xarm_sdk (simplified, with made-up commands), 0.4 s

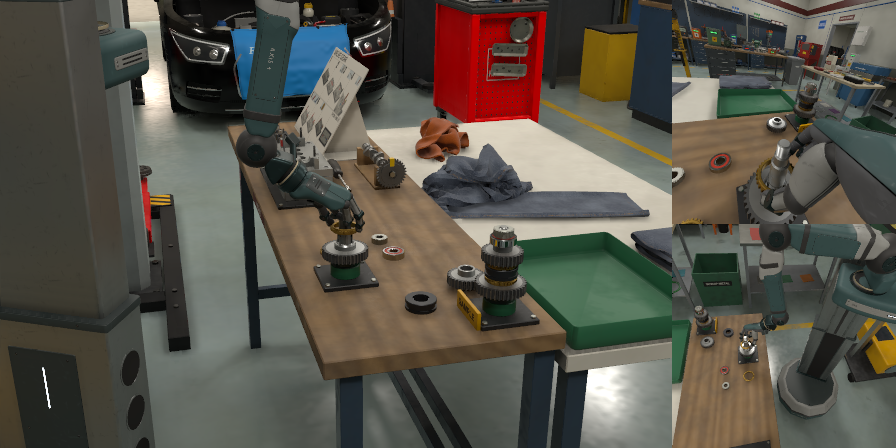R 242 -430 119, 49 -14 -86, -27 -96 0, 32, tips 15 14 124, 15 78 125, 6 45 62. Base. Camera -1202 -833 698, 90 26 -36, 27 -96 -2
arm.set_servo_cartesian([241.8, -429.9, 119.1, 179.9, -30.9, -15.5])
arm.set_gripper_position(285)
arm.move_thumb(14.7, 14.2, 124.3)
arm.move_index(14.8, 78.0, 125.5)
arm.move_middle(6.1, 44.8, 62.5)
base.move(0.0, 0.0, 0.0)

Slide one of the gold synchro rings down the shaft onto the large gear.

arm.set_servo_cartesian([241.6, -430.6, 83.9, 179.9, -31.0, -15.5])
arm.set_gripper_position(151)
arm.move_thumb(15.4, 28.2, 122.4)
arm.move_index(16.2, 64.1, 123.5)
arm.move_middle(6.1, 44.9, 62.4)
